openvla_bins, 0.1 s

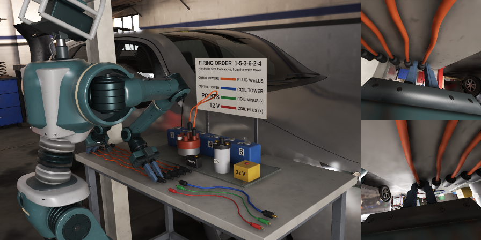R -87 217 1331, 53 77 -35, 71 -19 67, 19. L -440 148 1724, -44 57 69, -76 17 -63, 19. Base. Camera 1330, -5 -98 -22

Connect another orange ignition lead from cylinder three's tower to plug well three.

128 128 128 128 128 128 1 128 128 128 128 128 128 1 128 128 128
